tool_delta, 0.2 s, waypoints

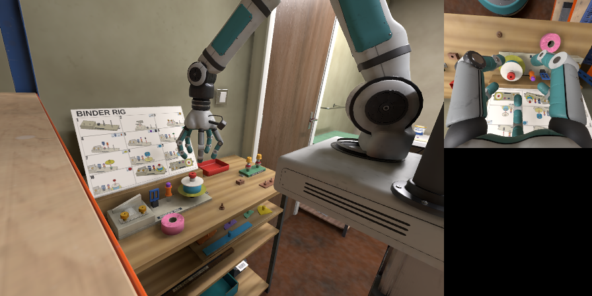R -61 239 650, 0 100 0, -99 0 14, 82, tips 0 -49 147, 46 -15 146, 29 40 146, -29 40 147, -46 -15 146. Base. Camera 458, 2 31 95, 100 -7 0

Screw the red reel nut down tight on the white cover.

R504498496500500500501t500500500i500500500m500500500r500501500l500500500 B500500500
